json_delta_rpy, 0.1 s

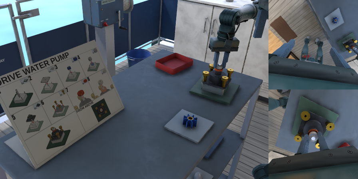R 393 -333 990, 1 -1 -100, 100 -2 1, 27. L 472 89 1267, 0 0 -100, 0 -100 0, 110. Base. Camera 860 672 1510, -8 -85 -53, -100 9 1

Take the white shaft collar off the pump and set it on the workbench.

{"right": {"position": {"x": 0.1, "y": 0.1, "z": 2.0}, "grip": 0.00}}
